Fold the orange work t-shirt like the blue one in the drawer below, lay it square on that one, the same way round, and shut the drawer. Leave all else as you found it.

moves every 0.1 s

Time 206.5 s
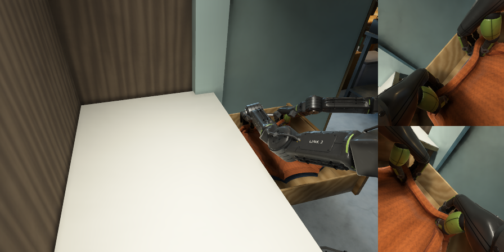C537 R613688506493599510449488585006t517540623i521561626m505562626r488556621l470561611e697626451 L572688499501599512488512401006t519466622i521445626m503445625r487447621l472417611e573626397

R500498502t498475501i499515499m499515499r500520500l502514499 L500497501t495518502i499477498m501482499r499480501l501507499
R500497501t499479500m500509500r500510499l501508499 L500497501i500488498m501489499r500491499l500501499
R500497501t499487499i500502500m500504500r500503500 L500497501t499504500i500497500r501496499
R500497501t499492499 L500497500i500501501
R499497501 L500497500t500498500i500502501
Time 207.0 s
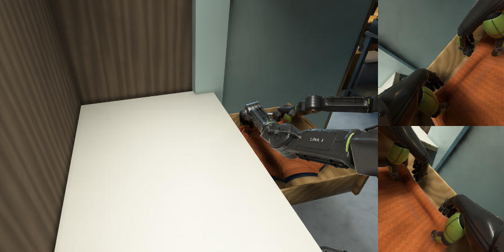C537 R613687507493599511449488585048t515512624i521575625m504575625r487575622l472577609e696625451 L571688500501599512488512401042t515482624i521424625m504425625r487426621l472423609e574625398

R499498501t500507500i500499500m500499500r500495500l500496500 L501497500t500499500l500501500
R500498501t501518499i500495499m500497499 L501497500
Rt502527496i500491498m500495498 L500498500
Rt502525495i500489498m500494499r500498500l500498500
Rt501512498i500493499m500495500r500497500l500496500
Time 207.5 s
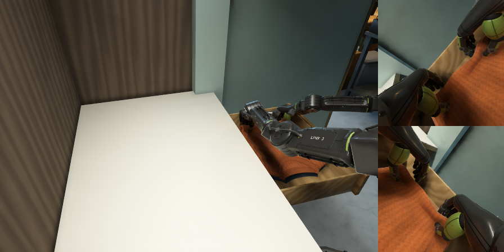C537 R613687508493599511449488585017t516536621i521566624m504570624r487570622l472573609e696625451 L571687501501599512488512402041t515481624i521426626m504425625r487425621l472423609e575623399

Rt500500501i500498500r500495500l500495500
Rt499494503i500500501m500497501r500494500l500494500
Rt499494502i500501501r500495500l500495500
Rt499495502r500496500
Rm500499500r500497500l500497500 L501498497
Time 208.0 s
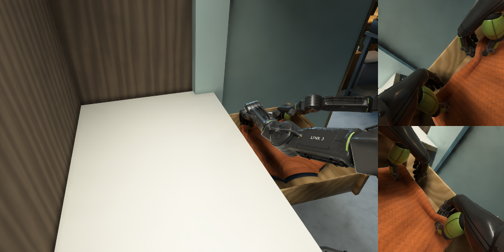C537 R613687508493599511449487585017t515533623i521565625m504566625r487563622l472565609e696625451 L571687501501599512488512402041t515481624i521426626m504425625r487425621l472423609e575623399

Rt500497501
Rl500498500
Rr500499500 L501498498
Rt500498500
hold
R500498500 L501497498t500503500i500497500m500497501r500497500l500497500
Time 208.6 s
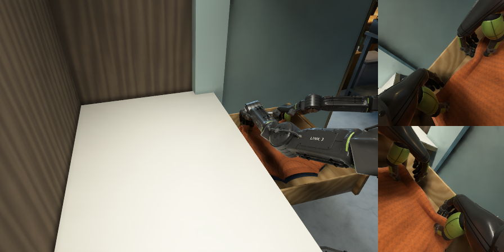C537 R613687508493599511449488585021t515529624i521565625m504565625r487561622l472562609e696625451 L571687501501599512488512401041t515481624i521426626m504425625r487425621l472423609e575624399

R499493503t500496501i500503501m500503501r500504500l500504500 L500493499
R498488505t500491501i500508501m500508501r500510500l500511500 L500487499m500498500
R499482506501500500500t500488500i500511500m500511500r500511500l500512500 L501480498501500500500
R499477505502500501500t500491500i500509500m500509500r500511500l500512500 L501476497502500500500
R500472501502500501500t500495500r500509500l500508500 L500472496503500499500e484499492
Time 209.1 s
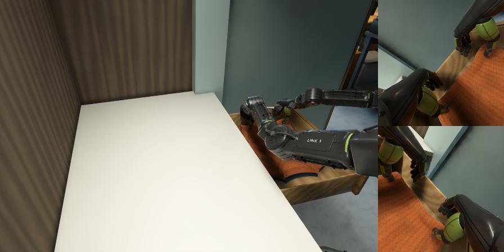C537 R612679511493599512449486585044t515518624i521576625m504576626r487574622l472577610e696622453 L572678501501599514488514402046t515484624i521423626m504423625r487422621l472421609e571625396

R501469496503500502500m500502500 L501469495503500499500
R503467492503500502500e513490506 L502468493504500499500
R504468489503500502500e513490506 L503469491504500500500
R504470488503500501500e511492504 L503470489503500500500
R504472487502500501500e509494503 L503472488502500499500
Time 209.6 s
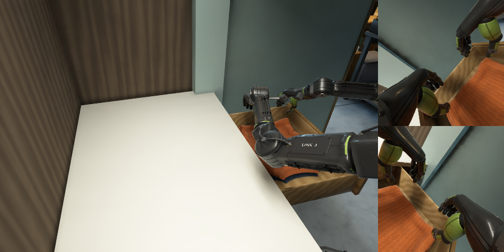C537 R613662506490598518450479584046t515516624i521577625m504577625r487578622l472580610e703618455 L573661497502598521488521403046t515484624i521423626m504423625r487422621l472421609e561625389

R503472486501500501500e509493503 L503473487502501499500
R504474484501500501500e509493503 L504474485
R505474482501500501500 L505474484501500500500
R506475481501500501500 L505475482502500500500
R506475479502500501500 L506476480502500499500
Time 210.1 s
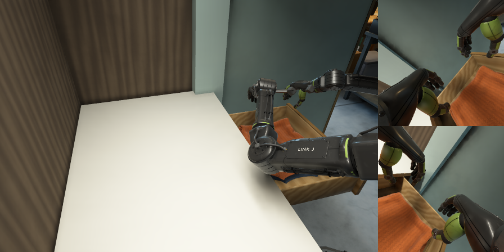C537 R616648497487597521450476583046t515516624i521577625m504577625r487578622l472580610e709614457 L575648488502597524488524404046t515484624i521423626m504423625r487422621l472421609e555625383

R507476477 L506477478501500499500
R507477475501500500500 L506477477501500500500
R508478474501500501500 L507478475501500500500
R508479472501500501500e506494502 L508479473501500499500
R508481471501500500500e503495502 L507481473502500499500
